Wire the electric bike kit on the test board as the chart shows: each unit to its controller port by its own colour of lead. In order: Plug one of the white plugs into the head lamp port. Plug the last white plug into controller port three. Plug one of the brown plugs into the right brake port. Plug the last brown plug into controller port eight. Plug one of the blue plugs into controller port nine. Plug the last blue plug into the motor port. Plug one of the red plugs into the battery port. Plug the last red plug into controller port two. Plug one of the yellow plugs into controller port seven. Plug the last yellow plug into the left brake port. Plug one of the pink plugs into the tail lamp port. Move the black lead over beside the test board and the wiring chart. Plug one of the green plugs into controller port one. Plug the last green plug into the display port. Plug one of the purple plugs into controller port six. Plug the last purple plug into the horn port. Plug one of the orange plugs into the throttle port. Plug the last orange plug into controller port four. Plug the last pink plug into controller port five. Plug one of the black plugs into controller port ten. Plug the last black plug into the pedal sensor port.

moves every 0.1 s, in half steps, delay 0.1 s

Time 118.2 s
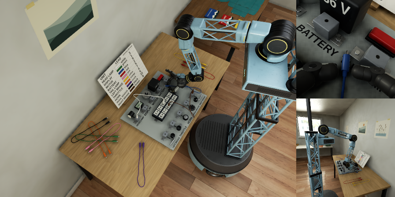C558 R542906538426566510500485599017t500478657i530624657m500518660r470625657e555751535

Rm500495500
Rt500504500m500495500
Rt500504500m500495500
Rt500504500m500495500
Rt500499500m500499499
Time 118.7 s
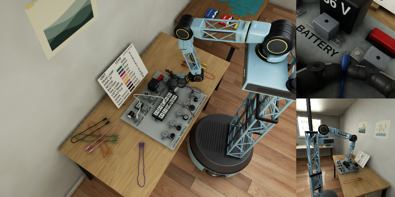C558 R542906538426566510500485599006t500482658i530624657m500512660r470625657e555751535

Rt500504497i500498503m500490494r500497503
Rt500510493i500495504m500481487r500493506
R501500503t500515492i500493506m500476483r500493506
R501486503i500492506r500492506
R500466500t500516491i500492506m500475482r500492506
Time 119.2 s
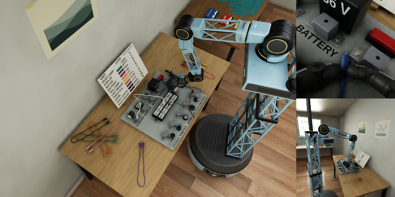C558 R542906538426566510500484599005t500483657i530620660m500511660r470619661e555751535

R500442500t500513493i500492506m500479486r500492506
R500430500t500509495i500492505m500483490r500492505
R500436500t500508496i500492505m500485492r500492505
R500454500t500509495i500492505m500483490r500492505
R498476499t500511493i500492505m500481487r500492505
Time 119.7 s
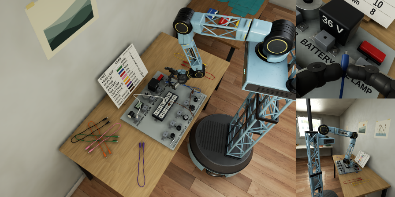C558 R542892538426566511500484599005t500483658i530608669m500511661r470607670e552738535

R498492499t500511494i500492504m500482488r500492504
Rt500507496i500491504m500487492r500493503
Ri500492504r500495502
R500496500i500495502r500496502
R500480496499498493500i500498501
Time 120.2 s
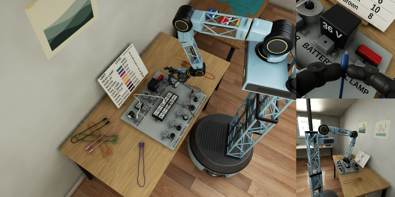C558 R542889538426566511500484599005t500483658i530595676m500511661r470596676e552734535

R500460491498496483500
R499440484498494474500t500508495i500501500m500486491
R499426481498492470500e461376389
R499418479498490465500t500510494m500482488r500501499e461376346
R497414476499490463500t500512493m500480486e474372342
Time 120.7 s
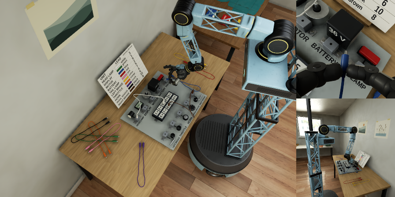C558 R542877535437577507494486599005t500483658i530594676m500511661r470594677e547715525

R496412478501490464500t500514492m500478485e494374361
R499418481501490464500t500516490m500475482e510376395
R499420481502490462500e527374435
R498422478503490463500e541372478
R499428477504490466500e549378514
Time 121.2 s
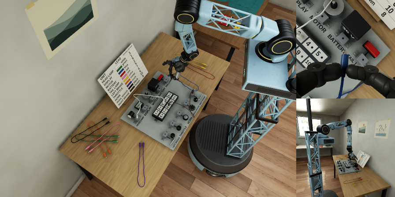C558 R543856529464593501481492598005t500483659i530594676m500511661r470595676e546683495

R500448473505490469500e543408525
R501470467503492472500e533440528
R502484458504492475500e526458541
R502486458503492477500e527466564
R503486459503492477500
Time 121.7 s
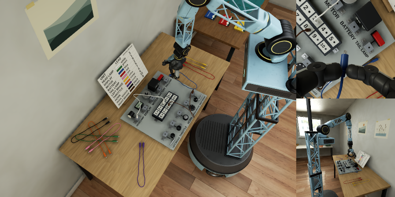C558 R543844521489599503471494596005t500483659i530594676m500510661r470595676e556661498

R502500462505490473500
R497520462507488470500
R496534464506488467500
R500540462506488467500t500515490m500478484r500499501
R499550463508486463500t500516489m500476483
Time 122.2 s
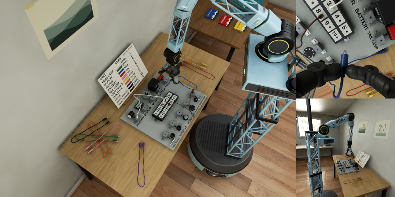C558 R544848510516598509460498592004t500483659i530594676m500510661r470595676e557670521

R500562466511484461500t500515490m500477484
R499570468515482458500
R500572470516482461500t500516489m500476483
R501572471516484465500
R502574474515484467500
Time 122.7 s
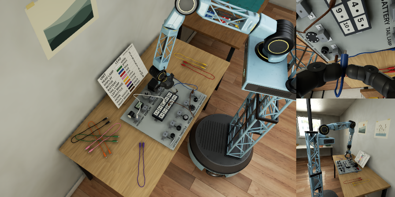C558 R544862502545587522449505586005t500483659i530594676m500510661r470594677e547695517

R501584480513486475500t500515490m500478485e474630432
R500594487509490482500t500516489m500476483
R501580494506494492500
R503558499e499560479
R499530502e499526488
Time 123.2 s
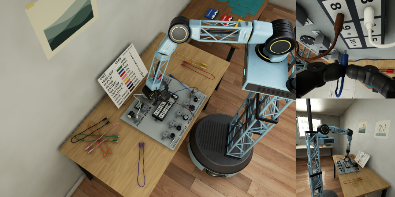C558 R545884498559572535442509581005t500483659i530594676m500511661r470594677e542728503

Rt500517490m500475483e499508497
Rt500513492i500498501m500480487r500498500
Rt500510494i500496502m500485491r500497501
Rt500509495i500498501m500486492r500499500
Rr500501500
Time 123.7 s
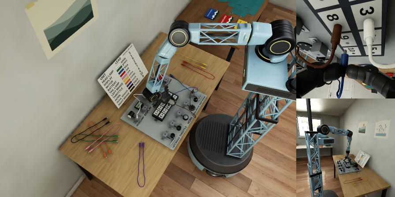C558 R545888498559573535441508581005t500483659i530593677m500510661r470592677e542731502

R500504500501500498500i500502499r500502499
R501514503508500493500
R501520503513498489500
R500520500512498490500t500510494i500501499m500485491r500501500
R500516500507500495500m500486492
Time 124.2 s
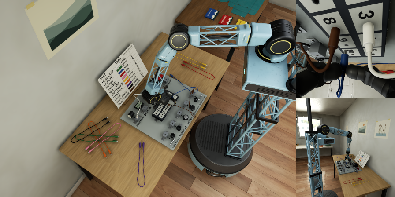C558 R545890498562568539441507581005t500482659i530593677m500510661r470593677e542737499

R502512501
R502514501
R500516500e501516489
R500520500t500511494i500501500m500484491
R500524500t500512493m500481489
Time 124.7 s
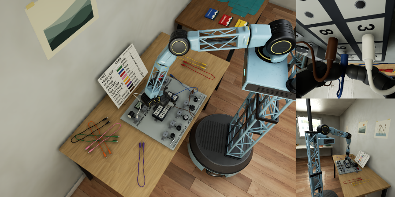C558 R545893498563566541442506581005t500483659i530594676m500511661r470594677e543743496

R501522503t500514492m500479487
Rt500516491m500477485
R502508501t500517489m500475483
Rt500518489m500474482
hold
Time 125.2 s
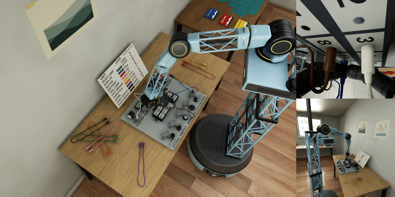C558 R545896498563566541442505581005t500482659i530595676m500510661r470594677e543746495

Rt500517489i500501500m500475483r500501499
R502504501499500502500t500511493i500510495m500485489r500511494
R504500502496500507500t500501497i500522486m500500497r500520489
R506492505490500519500t500496498i500522486m500509499r500520488
R510484507483500532500t500495499i500521485m500511500r500516489
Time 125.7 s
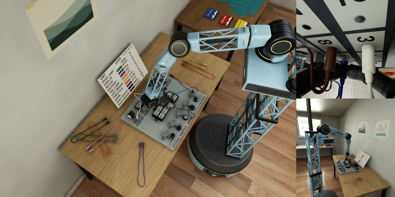C558 R545896498560569540441505581005t500482658i530609668m500511659r470608669e542740498

R510476507480502539500t500494500i500511492r500513489
R513478505481502535500t500497500i500505495m500504501e498404530
R508486502488502519500t500499500e498442512
Ri500501499e498482504
Ri500503497r500501500
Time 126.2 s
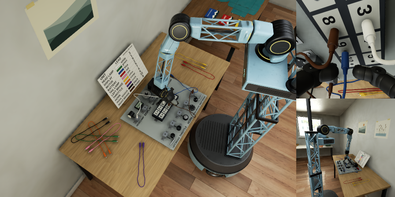C558 R547893499541586530441500581020t500477657i530622660m500521660r470624657e542722504

R499500502500500500500i500503497
Ri500504496
Rt500502500i500504496m500498500
Rt500505500m500495500
R500500500m500495500
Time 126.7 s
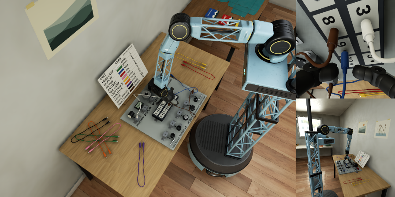C558 R547892499541587529441500581019t500478658i530620661m500520660r470625657e542721504

Rt500504500m500495500
Rt500503500m500495500
Rt500503500m500495500
Rt500503500m500495500
Rt500504500m500495500
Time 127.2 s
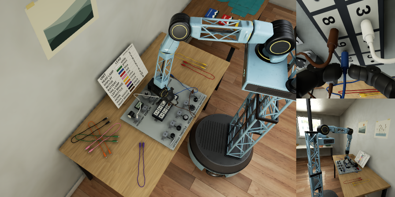C558 R547892499541587529441500581006t500483658i530620661m500513660r470625657e542721504

Rt500502498i500504496m500495497
Rt500508495i500501499m500486491r500496503
Rt500513491i500497502m500478484r500493506
Rt500515490i500494505m500476483r500492506
Rt500517489i500494505m500474482r500492506
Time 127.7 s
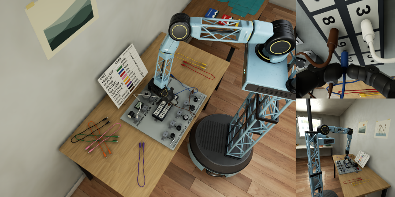C558 R547892499541587529441500581005t500483658i530617663m500512661r470621660e542721504

R500504500i500496503r500492506
R501508498i500496502r500492505
R501512498i500497502r500492505
R501516498t500516490i500498501r500492505
R499520497i500495503r500492505
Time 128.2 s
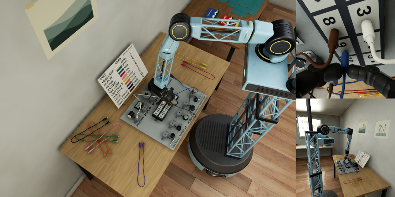C558 R547893499541587529441500581005t500484658i530609670m500512661r470608669e542722504

R499518497r500492505
Ri500495503m500474483r500493504
R498514499
hold
hold
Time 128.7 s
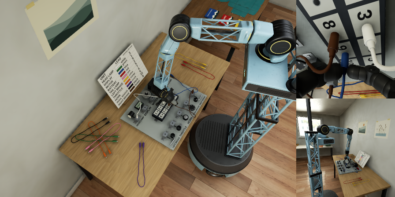C558 R547894499541587529441500581005t500484658i530603673m500512660r470598675e542723503

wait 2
Rt500509495i500499500m500485492
Rt500501500i500499500m500498500
Rt500499500i500501500m500500501
Rm500501500
Rt500498500
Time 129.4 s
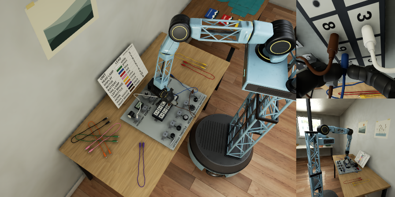C558 R546894499541587529441501581006t500483658i530602673m500512660r470597676e542724503

Rm500501500
Rt500495500i500500499m500504500
Rt500491500i500510493m500510500r500513492
Rt500491500i500510493m500511500r500516490
Rt500497500i500517488m500506500r500516490
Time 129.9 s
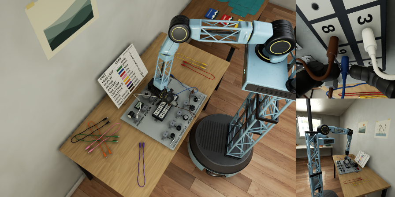C558 R547896499541587529441500581016t500478658i530604672m500517660r470600674e542725503

Ri500512491m500501500r500515489
Rt500502500i500510492r500512491
R497494496i500505495r500509493
R492478494i500503497
R489452494503500504500i500503497
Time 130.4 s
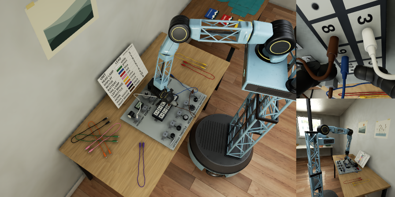C558 R546895499541587529441500581024t500475658i530622659m500523660r470623658e542724503

R486424502503498511500i500503497
R490410515508494520500
R499412533513492527500e507386461
R508420545515490532500i500503497e511390431
R511440544512490529500i500503497e510418415
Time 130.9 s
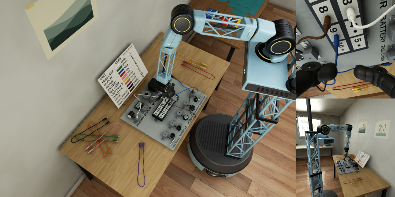C558 R544876502527589536439487578024t500475658i530620661m500522660r470624657e542702497

R510464537507492522500e509452419
R507482535505492516500i500503497e507474431
R506486537506492514500i500503497e506486437
R508484536508492515500i500503497
R509482534505494516500e503490495
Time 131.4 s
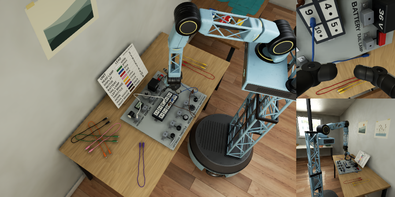C558 R545867513506590543437470572024t500475658i530617664m500522660r470624657e544688478

R509486539505494516500i500505496e500492552
R506494548503492515500e498498594
R508500554502490514500
R509500552499490515500i500505496
R510500550499490515500i500505496
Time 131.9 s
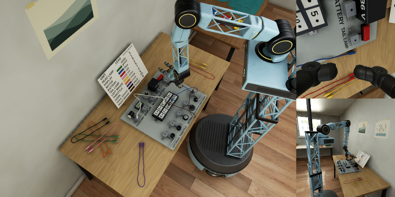C558 R547863524490588546437458566024t500475658i530620661m500522660r470624657e545687491

R509500557495490513500
R509500565491488509500
R511498574486486506500i500502498
R512498576485486503500
R509506573481488501500
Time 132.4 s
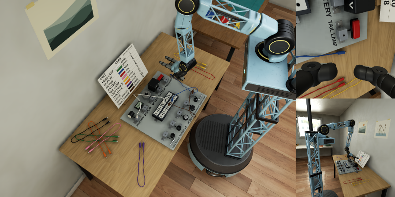C558 R550863539477589539435456562024t500475658i530623659m500522660r470624657e550687519

R508516567478488500500
R508520567477488497500
R509522565477488497500
R508538558476488499500
R507558551474486498500
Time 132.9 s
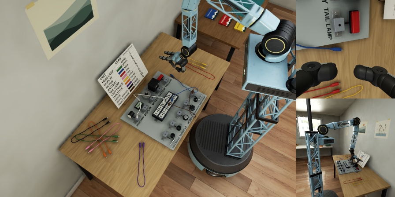C558 R552867556475595519428469561024t500475658i530623659m500522660r470624657e566686551

R505570546474486498500
R505576546474488498500
R505580543473488500500
R505574539477490501500
R506560532481492501500
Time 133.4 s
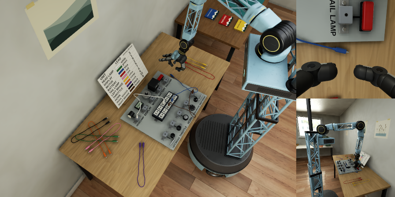C558 R554886567477597494420484558024t500475658i530623659m500522660r470624657e589705581

R502538522487496500500
R500516509
R499504502
hold
hold
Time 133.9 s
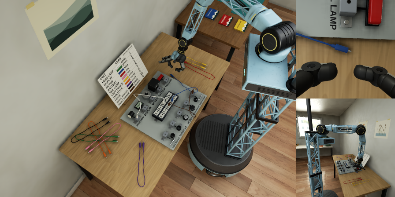C558 R555895572477596484418490556024t500475658i530623659m500522660r470624657e602717591

R498480499499504493500
R496456498495510484500
R495426497490516472500
R495404497485520463500
R491386500482522457500
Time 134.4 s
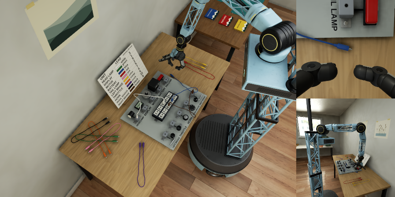C558 R555887572487597482421501562024t500475658i530623659m500522660r470624657e596708587

R492382498479522453500
R492378498477526454500e475440462
R494384499474530459500e494458481
R496418498478544473500e512474502
R497462494489558487500
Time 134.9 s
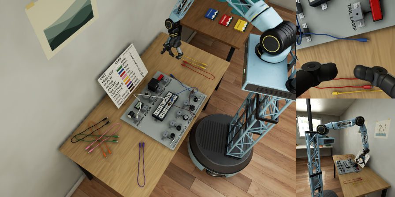C558 R554856571516591463446540574024t500476658i530623659m500522660r470624657e588688576

R498498490498566499500
R499518488506568505500
R500528487510568507500
R498532486512568506500
R495534484516568504500
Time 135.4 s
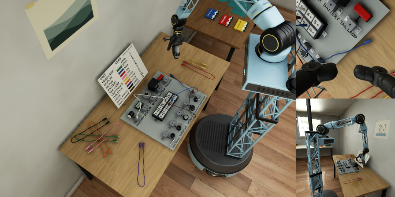C558 R552855568494591459496541591024t500476658i530623659m500522660r470624657e596684581

R494534481519568503500
R495538479517568502500
R495540479518566500500
R498542483518566496500
R496540487516568495500
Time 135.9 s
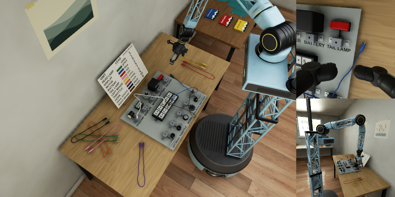C558 R550865564475595484551528581024t500476658i530623659m500522660r470624657e603689587

R497542489515568492500
R498542490515568492500
R496544491515566490500e462560487
R496544491514566487500e445556471
R492544489512566486500
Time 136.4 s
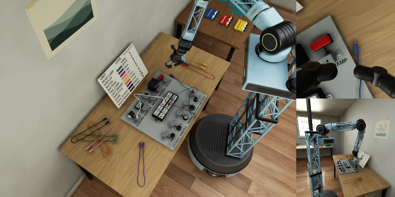C558 R550876562481598511592513538024t500476658i530623659m500522660r470624657e599704588

R493544492508566484500
R494544495507566483500
R494544495505566482500
R495542493502562483500
R494536495501556485500e489560490
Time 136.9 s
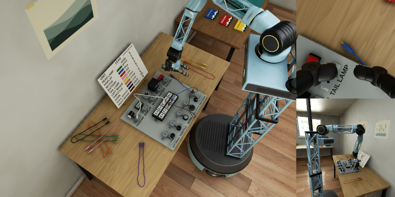C558 R549888561507597521598498478024t500476658i530623659m500522660r470624657e586718580

R496528498499544488500e499552497
R497522501499532493500e501536498
R498512499500516496500e504524502
Re502508501
R500500500500500500500
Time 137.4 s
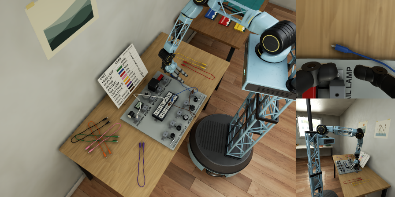C558 R548895560523596516583489445024t500476658i530623659m500522660r470624657e585730579

hold
hold
hold
R507508499
R515520497
